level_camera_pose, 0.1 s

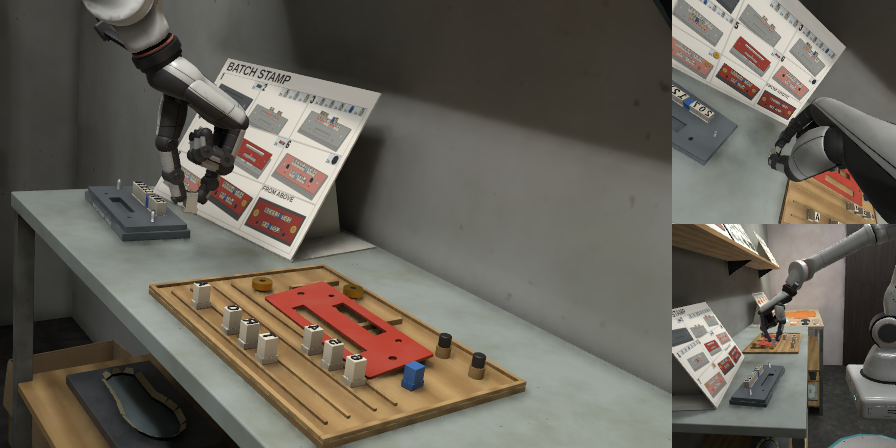R -172 277 1070, -3 100 -4, 84 5 53, 0, tips 30 50 177, 30 84 179, 7 58 91, -14 53 83, -30 53 77. Base. Camera 388, 3 27 96, 99 -12 0
R457569517497600496584505553000t500500500i500500500m500500500r500500500l500500500 B500500500

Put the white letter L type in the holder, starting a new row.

R447570532495600497585505552000t501504499i500497499l501500501
